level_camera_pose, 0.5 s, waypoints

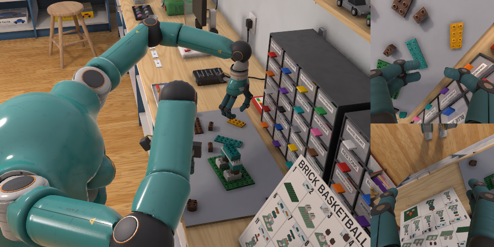R -16 678 729, 0 100 1, 18 -1 98, 126, tips 0 -75 146, 12 74 147, -12 74 147. L 171 853 1297, 1 100 -1, 74 0 67, 38, tips 0 28 129, 12 -27 130, -12 -27 130. Base. Camera 955, 0 57 82, 100 1 0
R496669432500600501518499598126t500500500i500500500m500500500 L543713574501600499574500567038t500500500i500500500m500500500 B500500500

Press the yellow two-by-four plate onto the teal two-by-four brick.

R496670432 L546726594501600500562500579038
